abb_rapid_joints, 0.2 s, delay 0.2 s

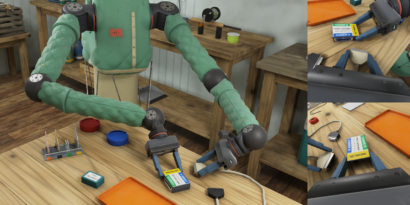R joints 70 24 -81 83 -157 57 66, 1025 3 19, 81 11 -57, 14 -99 0, 64. L joints 66 14 -42 38 -84 94 -88, 1032 114 28, -20 -77 -61, -97 25 0, 53. Torso joints 594. Camera 2005 -339 777, -87 24 -43, 25 97 4
T_ROB_R: MoveAbsJ [70.1,23.7,-81.3,83.0,-157.3,56.9,66.2], vmax, fine, tool0;
T_ROB_R: g_MoveTo 64.4;
T_ROB_L: MoveAbsJ [66.4,14.1,-41.5,37.9,-84.2,94.5,-88.5], vmax, fine, tool0;
T_ROB_L: g_MoveTo 52.9;
Set_torso [594.0];

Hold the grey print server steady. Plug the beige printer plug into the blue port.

T_ROB_R: MoveAbsJ [70.1,23.6,-81.3,82.9,-157.2,56.9,66.2], vmax, fine, tool0;
T_ROB_R: g_MoveTo 54.6;
T_ROB_L: MoveAbsJ [63.2,15.2,-38.6,44.8,-88.0,82.3,-75.1], vmax, fine, tool0;
T_ROB_L: g_MoveTo 43.3;
